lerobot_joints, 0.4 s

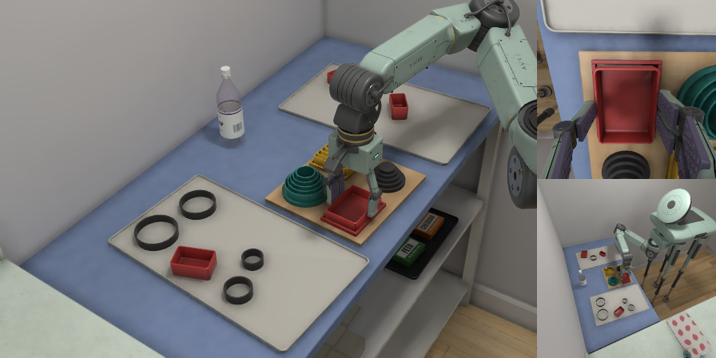R joints 55 105 -75 135 -68 90 -6, 535 91 45, 0 0 -100, 100 -4 0, 68. Torso joints 549. Base. Camera 49 944 883, 49 -61 -62, -81 -59 -6
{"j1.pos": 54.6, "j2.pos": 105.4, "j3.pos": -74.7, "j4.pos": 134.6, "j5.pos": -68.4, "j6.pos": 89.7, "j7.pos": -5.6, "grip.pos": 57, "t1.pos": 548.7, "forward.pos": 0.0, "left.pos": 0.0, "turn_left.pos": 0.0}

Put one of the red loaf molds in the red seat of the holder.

{"j1.pos": 54.6, "j2.pos": 105.4, "j3.pos": -74.7, "j4.pos": 134.7, "j5.pos": -68.4, "j6.pos": 89.7, "j7.pos": -5.6, "grip.pos": 69, "t1.pos": 548.7, "forward.pos": 0.1, "left.pos": 0.0, "turn_left.pos": 0.0}
